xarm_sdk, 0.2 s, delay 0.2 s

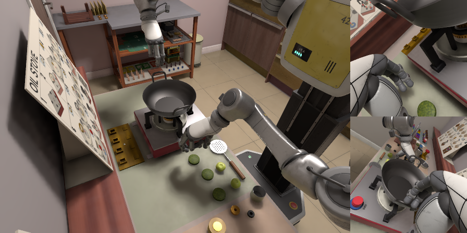R 511 -396 268, 0 0 -100, 19 98 0, 55, tips 13 15 134, 26 86 135, 7 86 135, -11 43 71. L 515 -43 88, 0 1 -100, -96 26 0, 55, tips 13 -15 134, 26 -86 136, 7 -86 135, -11 -43 71. Base. Camera 799 350 699, -32 -64 -69, -90 44 1
right.set_servo_cartesian([510.6, -395.9, 267.6, 179.9, -0.1, 169.0])
right.set_gripper_position(448)
right.move_thumb(12.8, 15.1, 133.8)
right.move_index(25.5, 85.8, 135.5)
right.move_middle(6.7, 86.0, 135.0)
right.move_ring(-10.7, 43.1, 71.2)
left.set_servo_cartesian([515.0, -42.6, 87.7, -179.9, 0.3, -105.3])
left.set_gripper_position(449)
left.move_thumb(12.8, -15.1, 134.1)
left.move_index(25.8, -86.1, 135.6)
left.move_middle(7.2, -86.2, 135.3)
left.move_ring(-11.0, -43.1, 71.2)
base.move(0.0, 0.0, 0.0)

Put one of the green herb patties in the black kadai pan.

right.set_servo_cartesian([511.8, -396.9, 267.1, 179.9, -0.1, 168.9])
right.move_thumb(13.3, 15.0, 133.8)
right.move_index(25.6, 85.5, 135.7)
right.move_middle(7.0, 86.7, 134.9)
right.move_ring(-10.7, 43.1, 71.3)
left.set_servo_cartesian([516.9, -40.7, 68.1, -179.8, 0.2, -105.2])
left.set_gripper_position(446)
left.move_thumb(12.2, -15.3, 134.1)
left.move_index(25.8, -85.5, 135.5)
left.move_ring(-11.0, -43.1, 71.3)
